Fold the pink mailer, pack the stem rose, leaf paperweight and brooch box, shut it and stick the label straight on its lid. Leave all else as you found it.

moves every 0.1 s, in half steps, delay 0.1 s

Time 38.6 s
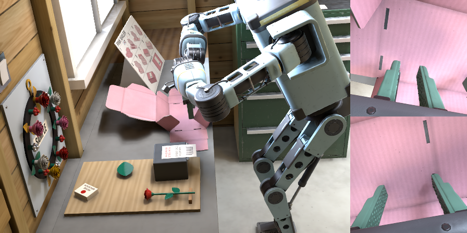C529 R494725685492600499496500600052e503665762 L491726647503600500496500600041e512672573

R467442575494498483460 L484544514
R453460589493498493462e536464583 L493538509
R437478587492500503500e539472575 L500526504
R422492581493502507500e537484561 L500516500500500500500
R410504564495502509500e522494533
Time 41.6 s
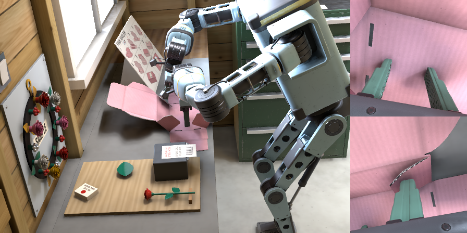C529 R466722683470595499497500600000e501662758 L489733649500600499496501600050e511674575

R545474507501500488500
R570456518500500480500e503474527
R582450526501500474500
R584456542502500470500
R582464556500500466500
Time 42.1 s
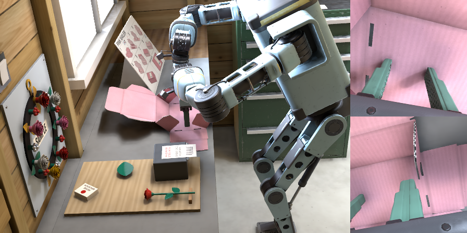C529 R484711688487599500497500600000e502657765 L489733649500600500496500600050e511674575

R585482562500500464500
R589500561503500462500
R594514555502500464500e532508550
R594520554502500466500
R583538544501500476500
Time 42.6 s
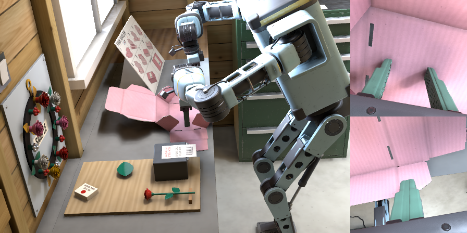C529 R508711704518598500497500600000e511658780 L489733649500600500496500600050e511674575

R566562534502500486500
R544578519
R523582507
R493550507
R460502515
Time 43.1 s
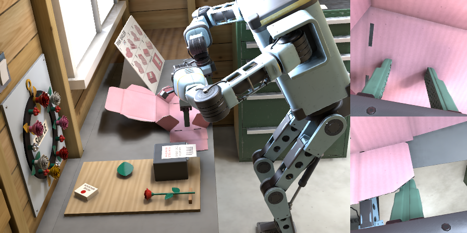C529 R518728709525597501497500600000e517668784 L489733649500600499496501600050e511674575

R429468506
R413456486e469468474
R419458450e452476446
R439468418e443488421
R471484408
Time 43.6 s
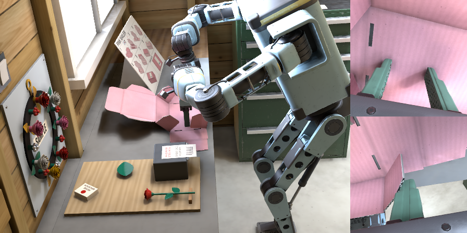C529 R500719700524597501497500600000e508662774 L489733649500600499496501600050e511674575

R496496419
R517510438
R534518452
R534520468498500500500
R522514483
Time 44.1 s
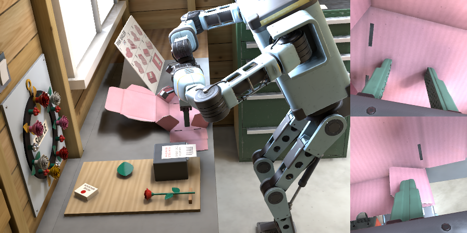C529 R504721685524597501497500600000e502666760 L489733649500600499496501600050e511674575

R494492497500500504500
R463468508499498508540
R446452514497490510540
R446450518497478510540
R457460519495460511540e498464514 L500492498
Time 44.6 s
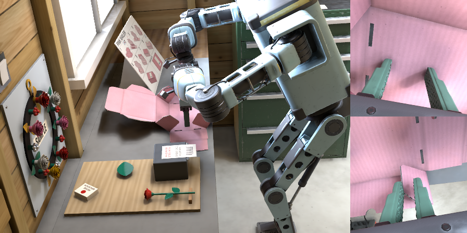C529 R496713686517598501489501599031e502660762 L489733649500600499496501600050e511674575

R472472519493444511540e502472516 L501458494
R482478518491436509540e504480519 L499422488
R488480519491434509540e506484519 L503404478
R488486517493432507532e506486519 L503412456
R486490514495432507500 L502432430500500500522
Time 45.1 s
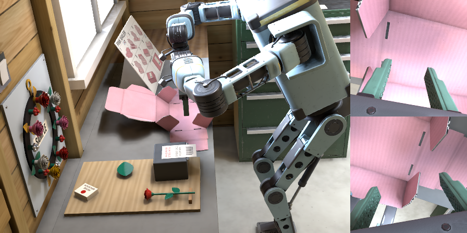C529 R491706691508600500436505576103e503654767 L489714643500600500496500600050e511665569

R486496512497434506500 L505464406
R487496510497432506500 L505486394
R487496510497432506500 L505508392
R486498512498432504500 L504526396502500500500
R489500511498438504500 L503548410504500500500
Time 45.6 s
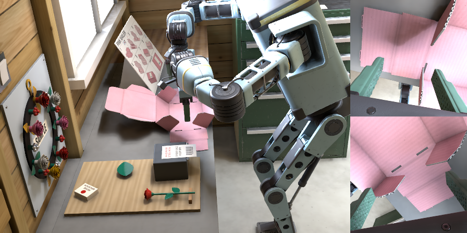C529 R487705695502600501403502523106e504653769 L490711616500600501496499600072e527661547

R491500509498448504500e505490511 L501564426506500499500
R493498507500466502500 L502566448506500499500
R498498504500486502500 L502558468
L500538486
R500502500
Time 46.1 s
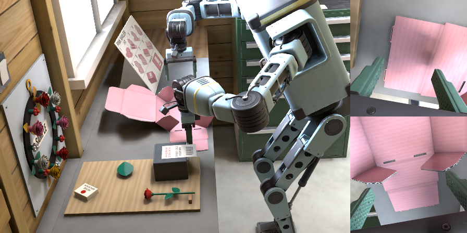C529 R486705696500600500400500496106e505652771 L490726603500600505496495600072e538665540

L500502500
hold
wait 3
L502500502
hold
hold
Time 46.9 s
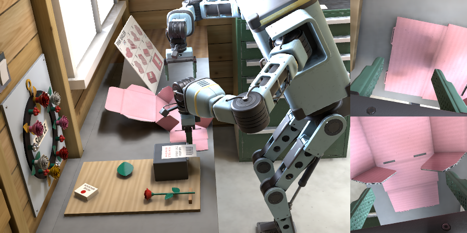C529 R486705696500600500400500497106e505652771 L491726604500600505496495600072e538665540

R492522499500500502504
R484542498
R488542499500500496500
R496526500501500492500
R508516501500500500500
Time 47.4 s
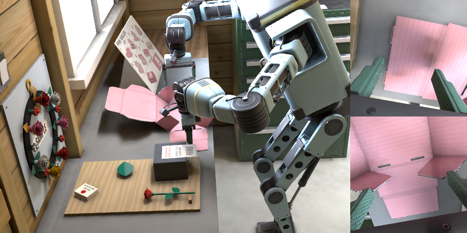C529 R483712696501600500400501497110e504656770 L491727604500600505496495600072e538665540

R516514502499500508500
R516514502499500508500
R510516501500500504478 L500502500
R508522501 L498516498
R508526501502500504460 L498530498e500504500
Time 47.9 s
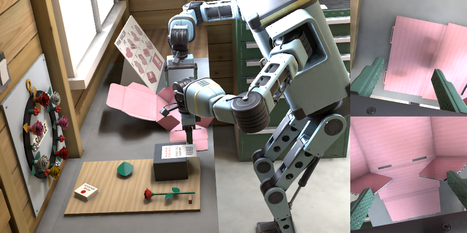C529 R485713696496600500400496497099e505656771 L491727604500600505496495600072e538666540

R506530501502500504472 L498534500
R506534501500500502465 L498528502
R506534501499500494500 L501516512
R506534501499500488473 L500504520
R504532502501500488500 L498498520496500500500
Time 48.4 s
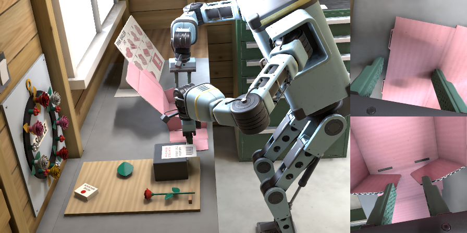C529 R487717696496600500400496497031e506659771 L491733604500600504496496600073e536667541

R500522502 L499488512490500499500
L499478512486500500500
L498476514480500500500
L498478518478500499500
L497478522476500499500
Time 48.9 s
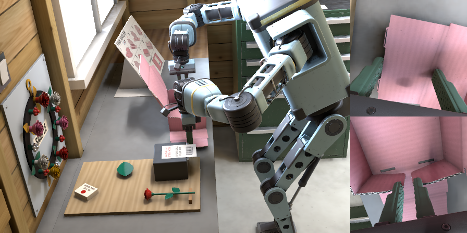C529 R487718696500600500400500497017e506659771 L491729606500599489496511599073e529667547

L497480524474502499500
L497482528476502499500e452494551
L496486530476500499500e449484552
L496488534476500499500e449476556
L498492536482502498500e455474555
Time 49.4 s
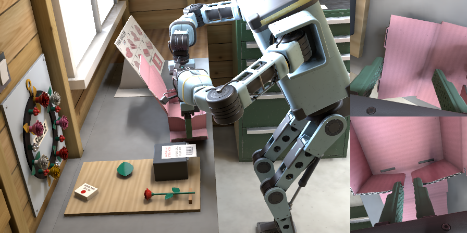C529 R487718696500600500400500497017e505659771 L490723610501593463496537593074e516663561

L497494538488502499500e462472550
L498500536494500499500e469474545
L496500532498500500500e476470533
L499484512508502499500e492454497
L500464486518502500500e513434461
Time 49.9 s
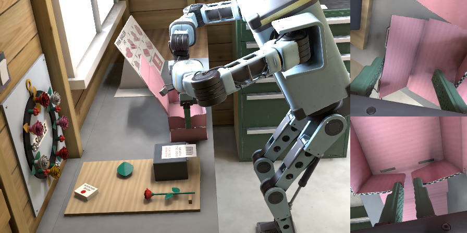C529 R487718696500600500400500497017e505659771 L490720618502588453496547588072e508654570

L500450470522500501500e527430441
R500514500 L500452464524500501460e540446432
R500506502 L503484442534500500460e572476402
R500498502500500500527 L500514415544500501460e609502376
R500498500 L501548407546500501460e623522384
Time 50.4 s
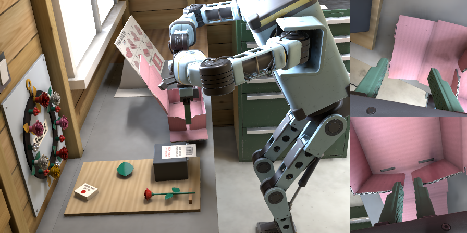C529 R487718696500600500400500497018e506659771 L491712607501597476496524597046e525644547

L503564420540500503461
R500510500500500498500 L502548450524500501500
R500516500 L498518482
hold
hold
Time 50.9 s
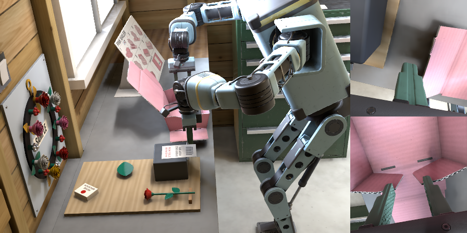C529 R487716696499600500400499497043e505658771 L491722592500600500496500600000e540648535

hold
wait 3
L496502502
hold
hold
hold
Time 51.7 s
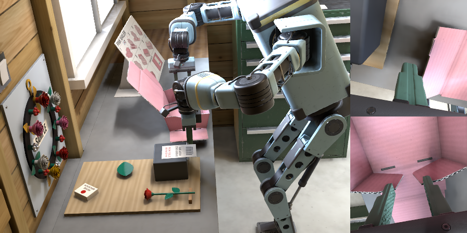C529 R487716696499600500400499497043e505658771 L491722592500600500496500600000e539648535

L498530500
L499554506502498500500
L499538524508498501500
L495504542516500502500
L495482546524500501500
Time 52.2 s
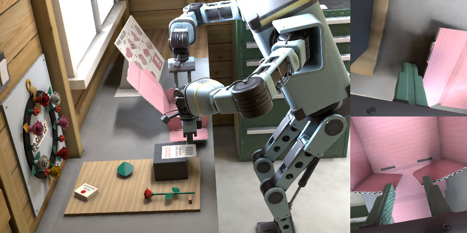C529 R487716696499600500400499497043e505658771 L491728597499600506495494600000e538651537

L497474542530500502524
L497476542536500500500
L497476540540500501540
L495474542542500503537
L496472550542500503500e517502492
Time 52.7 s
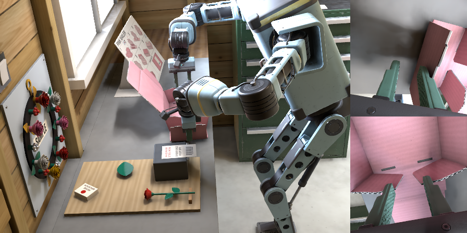C529 R487716696499600500400499497043e505658771 L490721608498592538496462592042e544652533

R502520502 L495472560538500503500
R502526502500500498489 L496474566530500502500
R502528502 L496480566516500500500
R500530502500500498481 L496488564
L495494558498500500500
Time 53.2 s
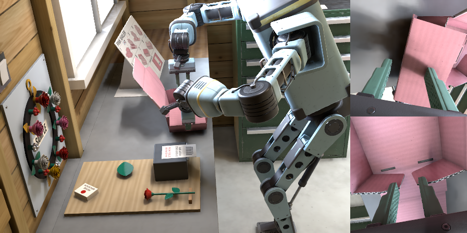C529 R487718696499600500400499497020e506659771 L490715624497582557496443582050e540654536

R500516502 L496502552492500499500
R500516502500500498500 L497508544484500498500e447490536
L497512538474500497500
L497516528466500498500
L498522520460502497504
